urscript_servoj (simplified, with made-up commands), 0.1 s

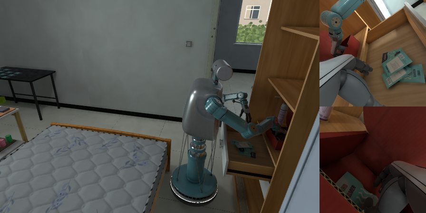R joints 66 6 -65 65 23 -63 48, 644 -15 163, 7 1 -100, 99 15 8, 17, tips 17 24 107, 17 70 107, 6 44 72. L joints 16 44 -11 127 67 -82 -24, 390 214 202, 0 0 -100, -47 88 0, 96, tips 15 12 123, 21 -106 124, 4 -106 125. Torso joints 283. Base. Camera -20 -1565 1118, -19 88 -44, 98 22 1
right: servoj([1.1445, 0.1129, -1.1314, 1.1365, 0.3930, -1.0935, 0.8406])
right: rq_move(209)
right: set_thumb([0.017, 0.024, 0.107])
right: set_index([0.017, 0.070, 0.107])
right: set_middle([0.006, 0.044, 0.072])
left: servoj([0.2877, 0.7725, -0.1937, 2.2094, 1.1739, -1.4245, -0.4175])
left: rq_move(0)
left: set_thumb([0.015, 0.012, 0.123])
left: set_index([0.021, -0.106, 0.124])
left: set_middle([0.004, -0.106, 0.125])
set_torso([0.283])
set_base([0.000, 0.000, 0.0000])

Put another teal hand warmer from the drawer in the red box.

right: rq_move(207)
right: set_index([0.017, 0.070, 0.108])
right: set_middle([0.006, 0.044, 0.074])
set_base([0.000, 0.000, 0.0002])
